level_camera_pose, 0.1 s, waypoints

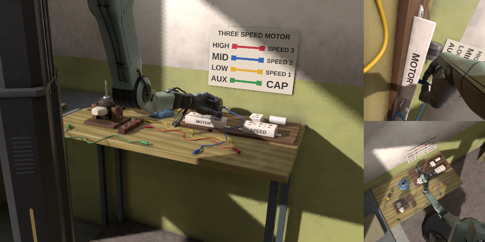R 183 464 1442, 93 36 -4, 7 -9 99, 2, tips 18 38 128, 25 63 130, 8 54 76, -13 51 68. Base. Camera 1330, 1 33 94, 100 -2 0
R546616611593536496507491599002t500500500i500500500m500500500r500500500 B500500500

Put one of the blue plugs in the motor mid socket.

R544611611593537496508491599007t500495499i499506500m500500502r500500501
